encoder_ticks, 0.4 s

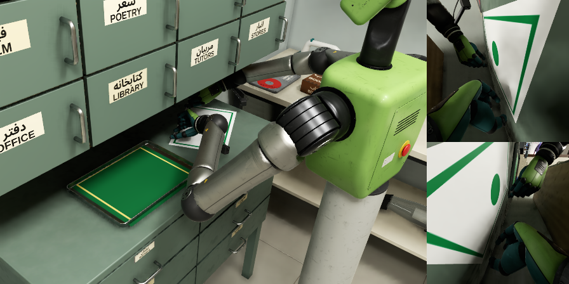R joints 74 19 -106 41 -5 36 15, 762 -77 878, 77 29 -57, -34 94 1, 17, tips 15 24 124, 15 69 126, 6 44 74, -10 40 66, -22 39 60. L joints 31 23 -53 97 -13 -58 -9, 627 105 876, 66 51 -56, -61 79 0, 17, tips 15 -25 124, 16 -69 125, 6 -44 74, -10 -40 66, -21 -39 60. Camera -371 928 1706, 58 -59 -55, -67 -73 8
2887,2268,842,2511,1995,2462,2224,17,15,24,124,15,69,126,6,44,74,-10,40,66,-22,39,60,2400,2306,1447,3156,1898,1393,1949,17,15,-25,124,16,-69,125,6,-44,74,-10,-40,66,-21,-39,60

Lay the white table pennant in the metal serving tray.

2871,2256,850,2485,1996,2472,2211,17,15,24,124,15,69,126,7,43,74,-10,40,66,-21,39,59,2391,2303,1445,3141,1884,1409,1958,17,15,-24,124,15,-69,125,6,-43,75,-10,-40,66,-21,-39,59
